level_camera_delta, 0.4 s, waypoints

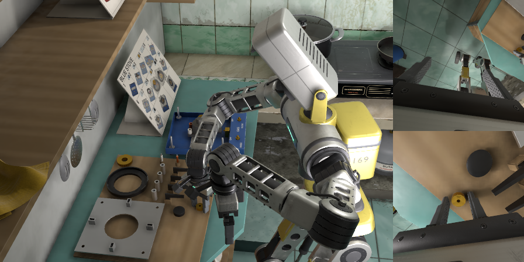R -51 1315 1300, 0 100 -1, -77 1 64, 39. L 25 1017 947, 0 100 0, -11 0 99, 110. Base. Camera 1338, -3 61 79, 100 5 0

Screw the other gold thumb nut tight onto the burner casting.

R500500500500500500481 L500500500 B500500500
